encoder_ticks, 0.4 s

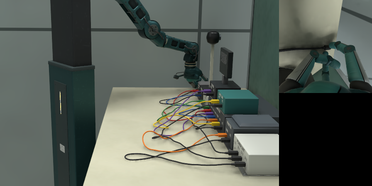R joints 11 31 44 0 -75 -20, 617 -67 12, 64 11 -76, 75 13 64, 30, tips 0 29 107, 18 10 152, -18 10 152. Torso joints 825. Base. Camera -916 -1564 480, 58 78 -23, 80 -60 1
2169,2403,2546,2049,1196,1818,30,0,29,107,18,10,152,-18,10,152,825,0,0,2048

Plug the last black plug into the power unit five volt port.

2168,2407,2531,2048,1207,1819,28,0,29,107,14,8,153,-14,8,153,825,0,0,2048
